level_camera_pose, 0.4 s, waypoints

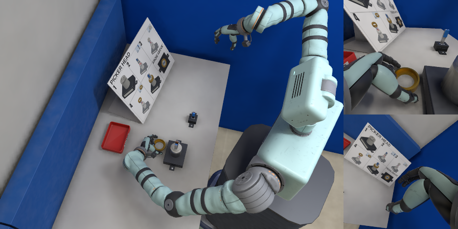R 238 978 870, 0 100 0, -84 0 55, 54, tips 12 6 105, 18 72 106, 4 73 105. L -24 1384 612, 68 71 19, 27 0 -96, 50, tips 12 3 104, 13 -82 105, 5 -37 63. Base. Camera 1397, 2 87 49, 100 -3 0
R559745468500600500416500555054t500500500i500500500m500500500 L494846403568571519527500404050t500500500i500500500m500500500 B500500500

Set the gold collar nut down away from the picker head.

R559744468500600500416500555054 L494846403568571519527500404036t501489501i501511501m500500498
